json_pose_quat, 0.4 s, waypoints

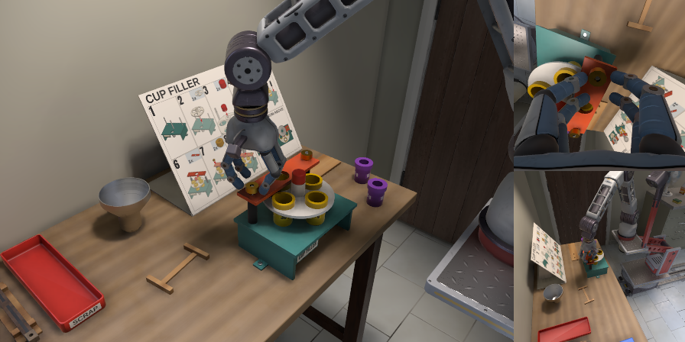R 730 310 167, 4 -9 -100, 93 37 0, 32, tips 18 -24 147, 18 24 147, -18 23 147, -18 -23 146. Base. Camera 236 836 657, 57 -61 -55, -74 -68 -1
{"arm": {"position": [0.730, 0.310, 0.167], "rotation": [0.041, 0.561, 0.826, -0.026], "gripper": 0.032, "thumb": [0.018, -0.024, 0.147], "index": [0.018, 0.024, 0.147], "middle": [-0.018, 0.023, 0.147], "ring": [-0.018, -0.023, 0.146]}, "base": [0.000, 0.000, 0.000]}

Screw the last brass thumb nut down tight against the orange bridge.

{"arm": {"position": [0.740, 0.322, 0.166], "rotation": [0.026, 0.128, 0.991, -0.004], "middle": [-0.018, 0.024, 0.147], "ring": [-0.018, -0.024, 0.146]}}
